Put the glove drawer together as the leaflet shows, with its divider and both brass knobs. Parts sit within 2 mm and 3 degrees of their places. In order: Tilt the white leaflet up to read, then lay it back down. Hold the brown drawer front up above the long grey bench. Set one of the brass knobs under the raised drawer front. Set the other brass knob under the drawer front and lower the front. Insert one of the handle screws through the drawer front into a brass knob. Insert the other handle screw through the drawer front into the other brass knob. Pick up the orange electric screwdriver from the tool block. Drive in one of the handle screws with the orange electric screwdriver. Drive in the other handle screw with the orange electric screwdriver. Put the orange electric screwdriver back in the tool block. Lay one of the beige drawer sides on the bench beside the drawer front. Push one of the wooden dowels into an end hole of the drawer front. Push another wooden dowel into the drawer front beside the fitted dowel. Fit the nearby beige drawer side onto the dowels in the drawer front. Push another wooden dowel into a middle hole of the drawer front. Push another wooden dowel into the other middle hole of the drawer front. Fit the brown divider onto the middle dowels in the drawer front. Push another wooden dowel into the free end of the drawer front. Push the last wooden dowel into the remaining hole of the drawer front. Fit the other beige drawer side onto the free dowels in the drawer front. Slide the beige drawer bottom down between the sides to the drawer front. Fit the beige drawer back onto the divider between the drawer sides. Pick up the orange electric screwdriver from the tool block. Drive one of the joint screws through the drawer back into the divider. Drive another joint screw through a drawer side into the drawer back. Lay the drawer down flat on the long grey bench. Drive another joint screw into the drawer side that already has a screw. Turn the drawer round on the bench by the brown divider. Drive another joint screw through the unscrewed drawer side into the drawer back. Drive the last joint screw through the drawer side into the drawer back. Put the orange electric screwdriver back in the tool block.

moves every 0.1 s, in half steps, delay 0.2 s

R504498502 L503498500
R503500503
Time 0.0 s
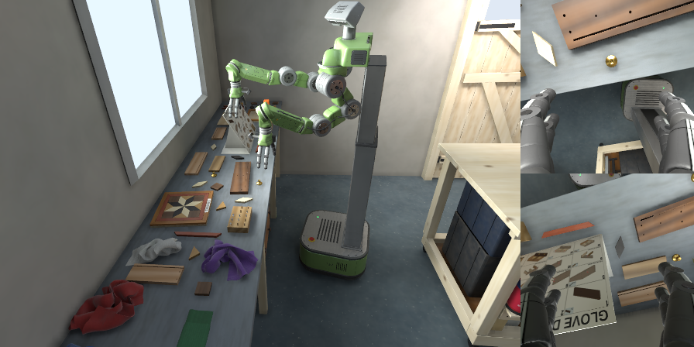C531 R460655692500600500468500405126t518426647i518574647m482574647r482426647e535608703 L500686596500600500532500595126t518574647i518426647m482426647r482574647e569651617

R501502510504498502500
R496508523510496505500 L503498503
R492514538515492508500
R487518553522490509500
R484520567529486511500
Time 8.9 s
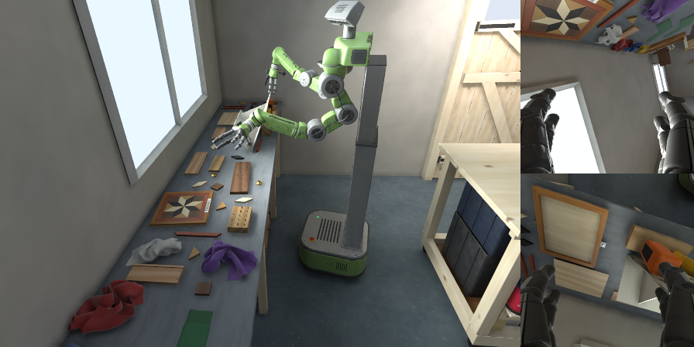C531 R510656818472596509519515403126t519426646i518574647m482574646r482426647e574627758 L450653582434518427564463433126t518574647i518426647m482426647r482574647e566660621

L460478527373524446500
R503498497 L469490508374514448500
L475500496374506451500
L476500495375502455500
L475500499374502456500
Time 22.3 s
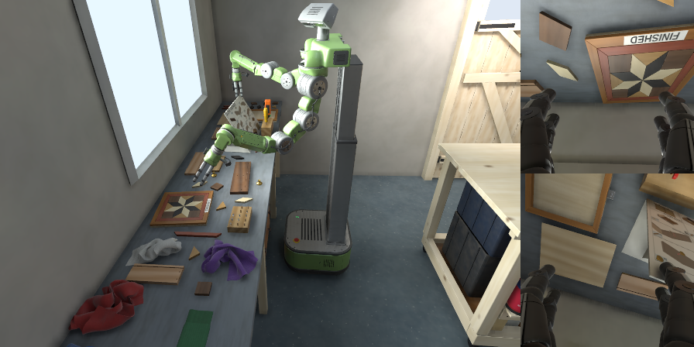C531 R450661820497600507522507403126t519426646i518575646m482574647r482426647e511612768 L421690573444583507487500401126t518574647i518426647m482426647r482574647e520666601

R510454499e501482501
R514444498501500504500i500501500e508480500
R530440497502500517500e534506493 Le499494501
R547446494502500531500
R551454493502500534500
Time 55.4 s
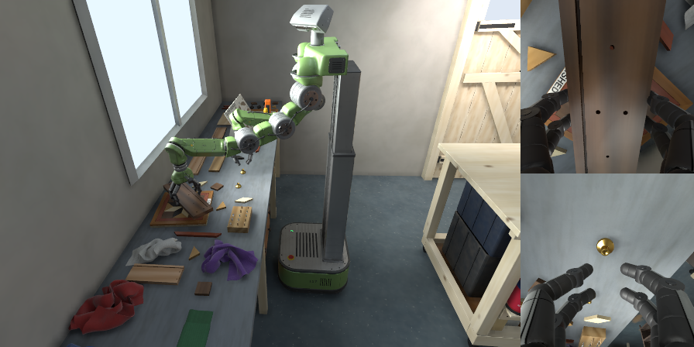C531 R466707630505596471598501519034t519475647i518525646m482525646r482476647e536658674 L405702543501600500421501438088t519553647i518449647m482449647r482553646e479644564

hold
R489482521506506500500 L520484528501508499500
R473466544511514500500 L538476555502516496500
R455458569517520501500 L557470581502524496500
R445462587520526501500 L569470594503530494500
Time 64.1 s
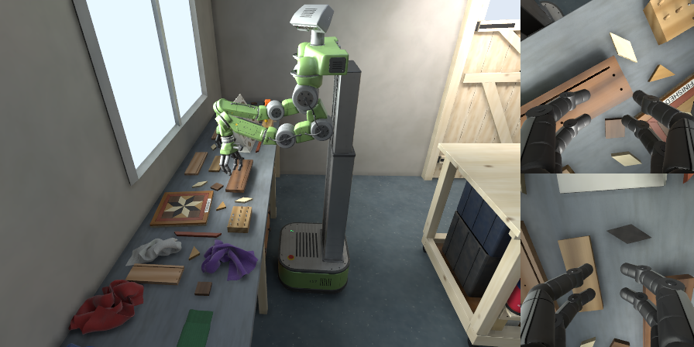C531 R439702670500600500598500478034t519475647i518525646m482525646r482475647e515650677 L455696589508598481443489418050t519538647i518472647m482472647r482526646e525651587

L489494450486440505500t500487500i500506500m500506500r500495500
L490494452486442505500t500487500e473492492
L492494450486442508500t500492497i500515495m500515495r500485495e475498491
L492496450486440508500t500498500i500502500m500502500r500499500e476496489
L494496450486442508500t500499501e478492488
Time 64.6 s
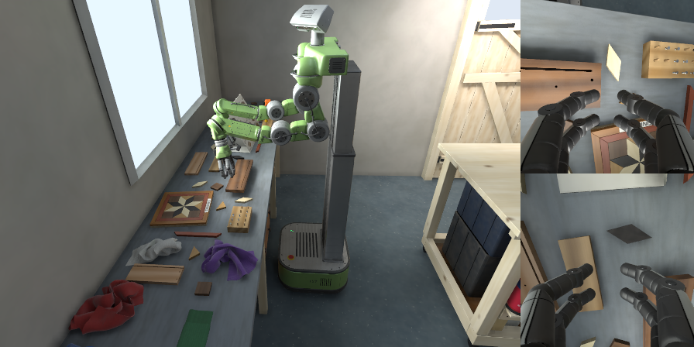C531 R439702670500600500598500478034t519475647i518525646m482525646r482475647e515650677 L452695576516596476493476403019t519518647i518483647m482483647r482516646e519646585

L496494449486442511500t500499501
L499496449484442512500
L500496450484442512500
L503498453485442514500i500499500m500499500
L506500451485442514500
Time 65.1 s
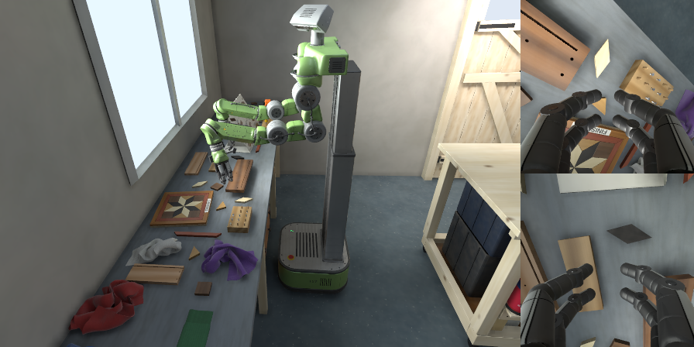C531 R439702670500600500598500478034t519475647i518525646m482525646r482475647e516650677 L450694562522594474545466418015t519516647i518485647m482485647r482516646e514644582

L509502451487442515500e496502484
Re497500500 L510504452485444517500e499514484
Re497496500 L511508454485444517500e500516486
L514510454485444517500e503508486
Re497496500 L514512454485442517500e503508486
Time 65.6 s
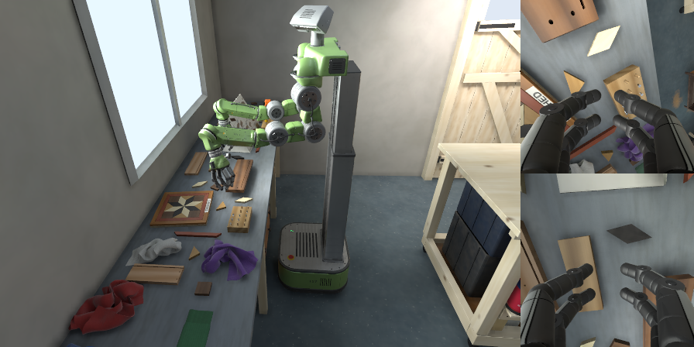C531 R439702669500600500598500478034t519475647i518525646m482525646r482475647e515650677 L452695549523594474584467457016t519516646i518484647m482484647r482516646e513643578

L517516454485442517500
L517520454484444518500
L518524455483444516500
L521526455483444516500
L523528454484444518500
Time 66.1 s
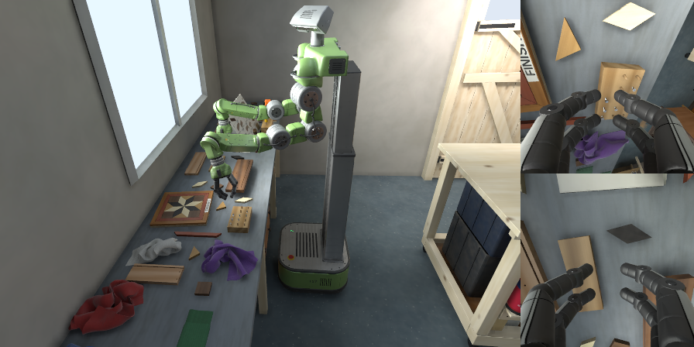C531 R439702669500600500598500478034t519475647i518525646m482525646r482475647e516649677 L455700537523594474597479509016t519516646i518484647m482484647r482516646e515646575

L523530457485448517500
L520528460485452514500
L517524468487460512500
L513518476490470510500
L510508488494484505500
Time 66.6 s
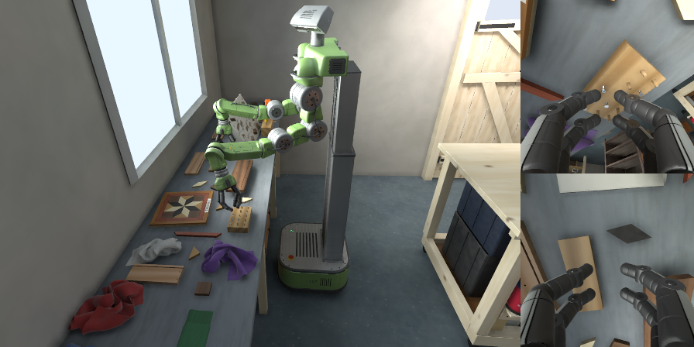C531 R439702669500600500598500478034t519475647i518525646m482525646r482475647e516649677 L460707525524593472584495555016t519516646i518484647m482484647r482516646e517649572

hold
hold
hold
hold
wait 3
L503510500
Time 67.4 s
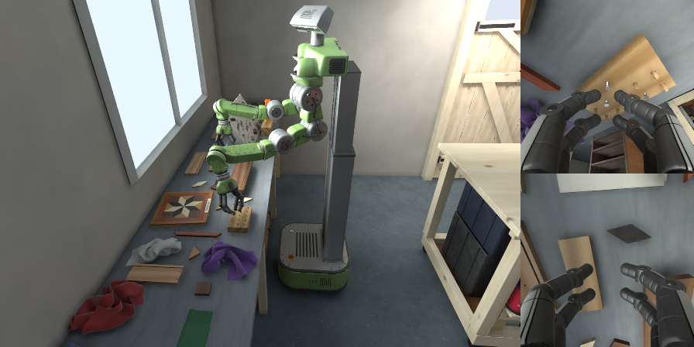C531 R439702669500600500598500478034t519475647i518525646m482525646r482475647e516649677 L461709523523593471578500563016t519516646i518484647m482484647r482516646e518650571

L506522497
L506528497
L503522497
L503512500
hold
L503502503
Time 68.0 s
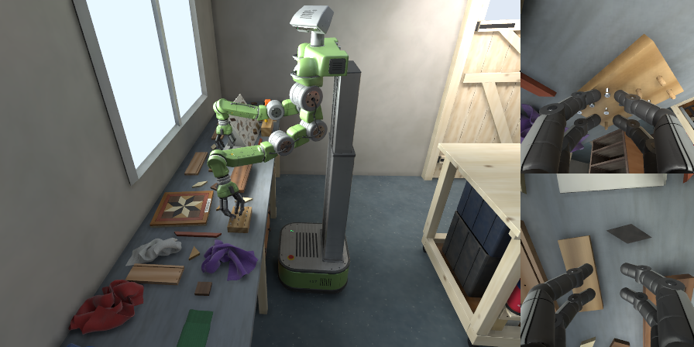C531 R439702669500600500598500478034t519475647i518525646m482525646r482475647e516649677 L462714522523593471578500563016t519516646i518484647m482484647r482516646e518652571

hold
hold
L501500501
Li500499500
L501498501
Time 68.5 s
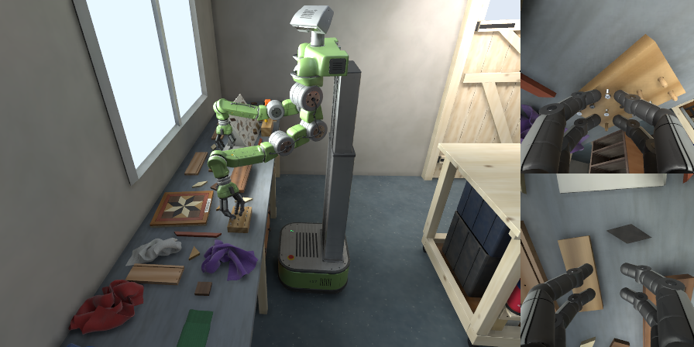C531 R439702669500600500598500478034t519475647i518525646m482525646r482475647e515649677 L462714522523593471578500563015t519516646i518484646m482484647r482516646e518652571

Lt499501501
hold
hold
hold
hold
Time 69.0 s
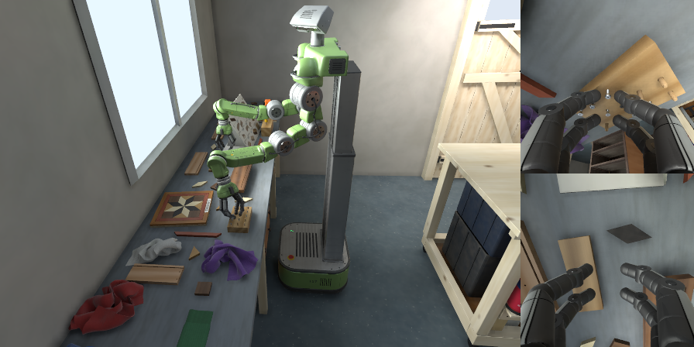C531 R439702669500600500598500478034t519475647i518525646m482525646r482475647e515649677 L462714522523593471578500563016t518516647i518484646m482484647r482516646e518652571

Lt501500500
hold
hold
Lt500494500i500504500m500505500r500495500
hold
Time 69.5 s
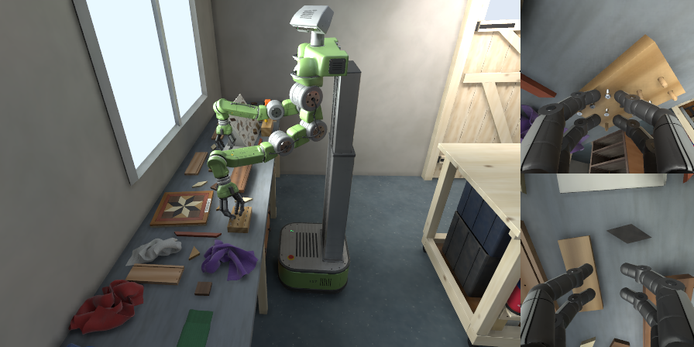C531 R439702669500600500598500478034t519475647i518525646m482525646r482475647e516649677 L462714522523593471578500563016t518516647i518484646m482484647r482516646e518652571

Lt500494500i500505500m500506500r500495500
Lt500494500i500505500m500506500r500495500
Lt500494500i500505500m500506500r500495500
Lt500499499i500500499m500506500r500495500
Lt500496498i500503499m500502499r500499499
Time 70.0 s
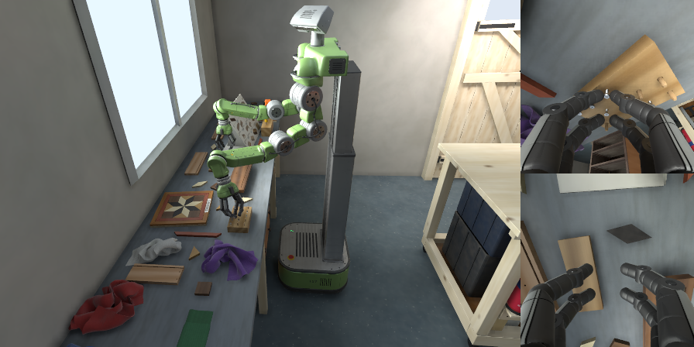C531 R439702670500600500598500478034t519475647i518525646m482525646r482475647e516649677 L462714522523593471578500563006t518510647i518488647m482490647r482510647e518652571

Lt500493497i500509497m500506497r500494497
L503496500i500510496m500507496
L503488500r500494497
L501476501i500508497m500505498r500495498
L501468501t500495498i500506498m500503499r500496499
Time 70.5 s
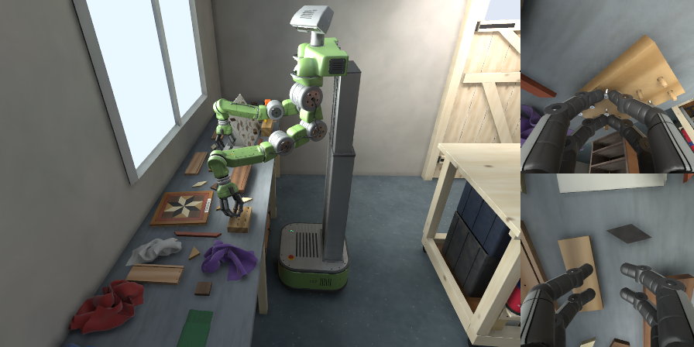C531 R439702669500600500598500478034t519475647i518525646m482525646r482475647e515649677 L462714522523593471578500563004t518508647i518488647m482494646r482507646e518652571

L503464500
L503462500
L503462506m500504498
L500466511500502497500
L493468528500508494500
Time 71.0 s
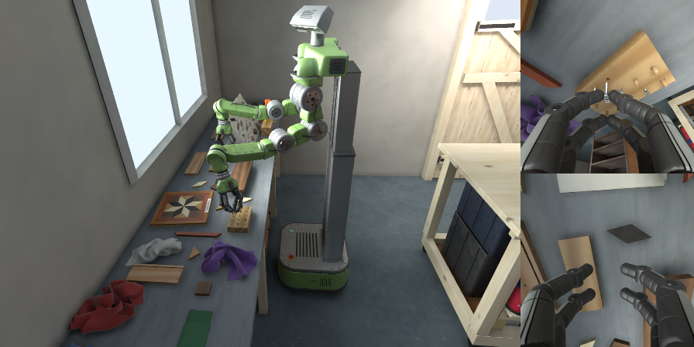C531 R439702669500600500598500478034t519475647i518525646m482525646r482475647e516649677 L462707522523593471578500563004t518508647i518488647m482494646r482507646e518649571

L484468550500516492500
L479468580502524490500
L477470604502530487500
L479476618502534490500
L486486628502538493500
